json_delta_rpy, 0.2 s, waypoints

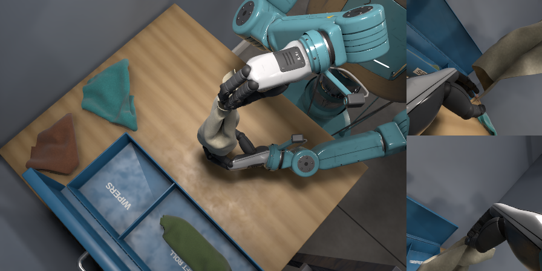R 532 -93 1256, 57 -30 -77, 68 -36 64, 0, tips 15 31 124, 18 45 123, 5 46 125. L 519 -122 993, 0 -100 7, -100 0 0, 29, tips 15 -24 124, 21 -68 126, 4 -68 125. Base. Camera 716 22 1773, -21 -20 -96, -70 72 1

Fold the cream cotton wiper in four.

{"right": {"position": {"x": 0.1, "y": 0.1, "z": 0.0}, "thumb": {"thumb_x": 2.1, "thumb_y": 17.3, "thumb_z": -5.6}, "index": {"index_x": 2.2, "index_y": -9.9, "index_z": -4.7}, "middle": {"middle_x": -0.6, "middle_y": -4.5, "middle_z": -2.4}}, "left": {"position": {"x": 0.1, "y": 0.0, "z": 0.0}, "grip": 0.20, "thumb": {"thumb_x": 0.0, "thumb_y": -5.0, "thumb_z": -1.0}, "index": {"index_x": 0.0, "index_y": 6.7, "index_z": -1.0}, "middle": {"middle_x": 0.0, "middle_y": 3.5, "middle_z": -0.5}}, "base": {"forward": 0.1, "left": 0.0, "turn_left": 0.0}}
